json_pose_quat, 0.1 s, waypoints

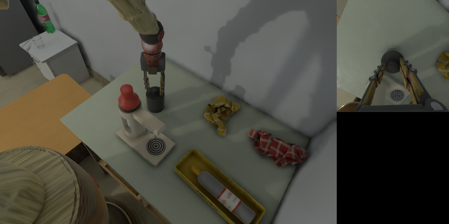R 617 141 128, 0 0 -100, 69 -73 1, 46. Camera 219 -325 801, 42 40 -81, 71 -71 2
{"arm": {"position": [0.617, 0.141, 0.128], "rotation": [0.002, 0.929, 0.369, 0.001], "gripper": 0.046}}

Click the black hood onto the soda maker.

{"arm": {"position": [0.616, 0.142, 0.121], "rotation": [0.000, 0.927, 0.374, 0.004]}}
